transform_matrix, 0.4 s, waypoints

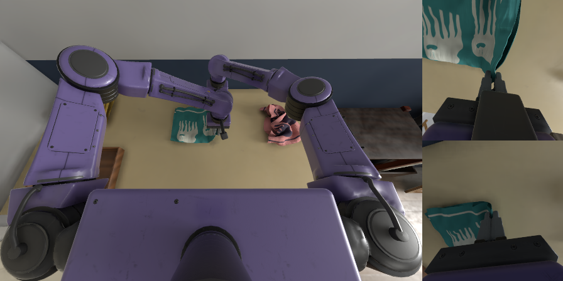R 600 -24 888, 0 5 -100, 0 -100 -5, 5. L 421 -25 887, 0 4 -100, 0 -100 -4, 11. Base. Head 0 66. Camera 110 0 1480, 41 0 -91, 0 -100 0
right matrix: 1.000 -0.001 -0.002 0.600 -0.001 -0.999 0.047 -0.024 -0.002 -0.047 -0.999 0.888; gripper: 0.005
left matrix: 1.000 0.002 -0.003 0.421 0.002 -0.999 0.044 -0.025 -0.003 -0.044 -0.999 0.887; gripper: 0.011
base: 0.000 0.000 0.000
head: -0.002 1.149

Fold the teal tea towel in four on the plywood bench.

right matrix: 1.000 0.000 -0.002 0.600 0.000 -1.000 0.020 0.018 -0.002 -0.020 -1.000 0.921; gripper: 0.000
left matrix: 1.000 0.003 -0.004 0.421 0.003 -1.000 0.028 0.017 -0.003 -0.028 -1.000 0.919; gripper: 0.006
